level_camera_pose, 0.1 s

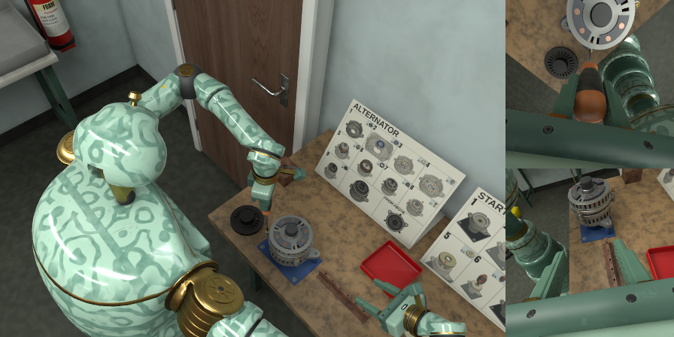R 260 1061 412, -58 48 66, 75 1 66, 60. L 7 1006 651, -1 100 1, -28 1 -96, 29. Base. Camera 1283, -2 80 60, 100 3 0
R565765353442548566575501566060 L502752413499600501472501404029 B500500500

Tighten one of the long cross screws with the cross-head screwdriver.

L502752413499600501429500430000
